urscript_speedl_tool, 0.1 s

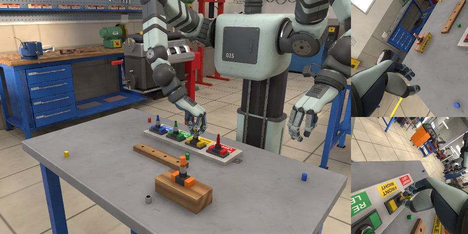R 62 349 837, 2 100 -1, 91 -2 -41, 6, tips 13 30 104, 20 48 105, 5 49 105, -8 36 47. L 288 259 603, 0 100 1, 84 -1 54, 22, tips 12 -22 105, 20 -56 105, 5 -56 105, -9 -34 55. Base. Camera 411, 0 34 94, 100 0 0

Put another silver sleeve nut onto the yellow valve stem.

speedl(in_tool([0.007, -0.001, 0.004, 0.03, 0.04, 1.54]), a=5) # right
rq_move(255) # right
set_thumb([0.000, 0.000, 0.000]) # right
set_index([0.000, 0.000, 0.000]) # right
set_middle([0.000, 0.000, 0.000]) # right
set_ring([0.000, 0.000, 0.000]) # right
speedl(in_tool([0.000, 0.000, 0.000, 0.00, 0.00, 0.00]), a=5) # left
rq_move(187) # left
set_thumb([0.000, 0.000, 0.000]) # left
set_index([0.000, 0.000, 0.000]) # left
set_middle([0.000, 0.000, 0.000]) # left
set_ring([0.000, 0.000, 0.000]) # left
set_base([0.000, 0.000, 0.00])
